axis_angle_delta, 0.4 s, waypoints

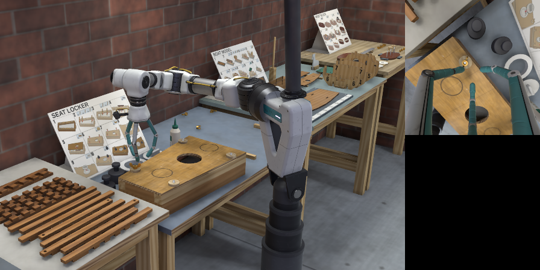R 467 -306 149, 0 0 -100, -55 -83 0, 46, tips 0 -30 199, 25 14 199, -26 15 199. Base. Camera 995 1454 971, -38 -85 -37, -91 40 1

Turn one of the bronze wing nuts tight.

position: 2.2 -0.9 -0.9; rotation: 0.00 0.00 1.00 63.6; gripper: 4.6; thumb: 0.0 0.0 0.0; index: -0.1 -0.1 0.0; middle: 0.1 0.0 0.0
base: 0.0 0.0 0.0
